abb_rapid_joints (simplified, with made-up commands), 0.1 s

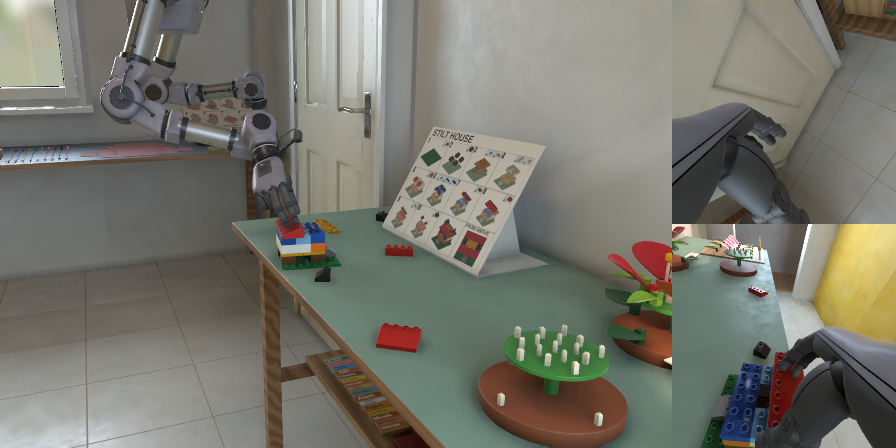R joints -24 16 100 -27 -69 125, 309 -471 102, 39 -3 -92, -17 -98 -4, 73, tips 15 2 124, 24 89 125, 5 91 123, -11 40 66, -27 38 59. L joints -29 11 126 -4 -89 -1, 218 356 150, -47 26 -85, -88 -2 48, 96, tips 15 12 123, 26 -105 124, 5 -106 125, -16 -106 122, -39 -101 104. Torso joints 576. Base. Camera 254 -1756 428, 11 96 -26, 99 -12 0
T_ROB_R: MoveAbsJ [-24.0,16.1,99.9,-27.0,-68.8,124.5], v10, fine, tool0;
T_ROB_R: g_MoveTo 72.9;
T_ROB_R: Set_thumb [15.4,2.2,124.2];
T_ROB_R: Set_index [24.4,89.2,124.9];
T_ROB_R: Set_middle [5.0,91.1,123.3];
T_ROB_R: Set_ring [-11.3,40.4,66.0];
T_ROB_R: Set_little [-27.1,37.8,59.0];
T_ROB_L: MoveAbsJ [-28.7,11.2,126.0,-3.8,-89.0,-1.0], v10, fine, tool0;
T_ROB_L: g_MoveTo 96.0;
T_ROB_L: Set_thumb [15.0,12.0,123.1];
T_ROB_L: Set_index [25.9,-105.4,124.4];
T_ROB_L: Set_middle [5.0,-106.2,125.3];
T_ROB_L: Set_ring [-16.1,-106.3,121.7];
T_ROB_L: Set_little [-39.4,-100.6,104.0];
Set_torso [576.4];
Set_base [0.0,0.0,0.0];

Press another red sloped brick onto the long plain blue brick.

T_ROB_R: MoveAbsJ [-24.6,18.6,102.4,-21.4,-69.5,124.0], v300, fine, tool0;
T_ROB_R: g_MoveTo 75.4;
T_ROB_R: Set_thumb [15.3,2.3,124.2];
T_ROB_R: Set_index [24.3,93.1,124.8];
T_ROB_R: Set_middle [5.0,92.3,128.9];
T_ROB_R: Set_ring [-11.5,40.4,65.5];
T_ROB_R: Set_little [-27.3,38.0,58.4];
T_ROB_L: MoveAbsJ [-28.6,11.5,126.3,-3.6,-89.4,-0.9], v20, fine, tool0;
T_ROB_L: Set_little [-39.7,-102.0,103.2];
Set_torso [575.4];
Set_base [0.0,0.2,0.0];
